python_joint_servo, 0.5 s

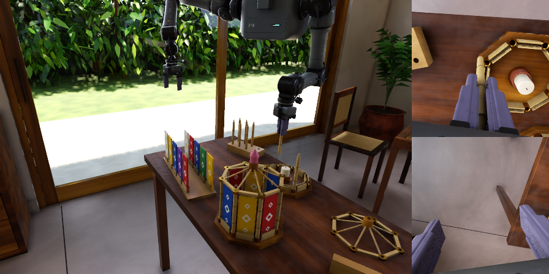R joints -44 114 2 121 -43 -6 129, 310 -435 303, 0 0 -100, 0 100 0, 94. L joints -19 0 -1 116 0 -97 -29, 319 239 190, -1 -1 -100, 50 87 -1, 11. Torso joints 658. Base. Camera 1378 627 600, -74 -56 -38, -61 79 1
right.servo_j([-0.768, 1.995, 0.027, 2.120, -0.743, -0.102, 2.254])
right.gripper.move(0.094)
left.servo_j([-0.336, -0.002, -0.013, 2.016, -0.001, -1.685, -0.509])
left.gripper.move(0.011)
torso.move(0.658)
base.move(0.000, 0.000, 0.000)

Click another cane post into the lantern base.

right.servo_j([-0.770, 1.996, 0.028, 2.120, -0.743, -0.101, 2.254])
left.servo_j([-0.093, -0.033, 0.303, 1.761, -0.056, -1.664, -0.771])
left.gripper.move(0.000)
